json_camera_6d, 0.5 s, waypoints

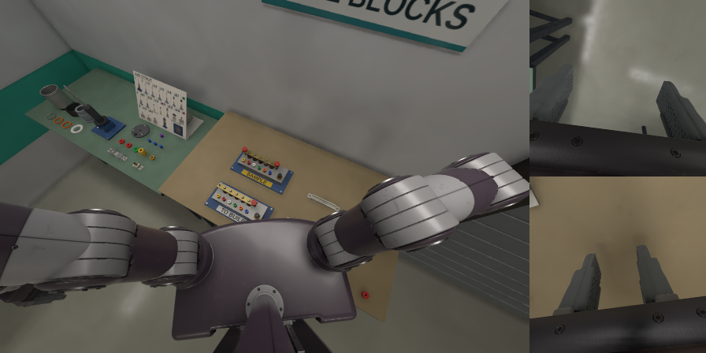R 421 219 767, 0 45 89, 54 -75 38, 42. L -492 249 488, 1 46 89, -37 83 -43, 94. Base. Camera 858, 0 -46 -89
{"right": {"position": [0.421, 0.219, 0.767], "rotation": [-0.841, -0.484, 0.243, 0.542, -0.748, 0.384], "gripper": 0.042}, "left": {"position": [-0.492, 0.249, 0.488], "rotation": [0.930, 0.323, -0.175, -0.367, 0.826, -0.427], "gripper": 0.094}, "base": [0.000, 0.000, 0.000]}

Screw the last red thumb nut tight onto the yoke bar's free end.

{"right": {"position": [0.383, 0.406, 0.690], "rotation": [-0.830, -0.496, 0.256, 0.558, -0.736, 0.383], "gripper": 0.042}, "left": {"position": [-0.492, 0.250, 0.488], "rotation": [0.930, 0.322, -0.176, -0.367, 0.827, -0.427], "gripper": 0.094}, "base": [0.000, 0.000, 0.000]}
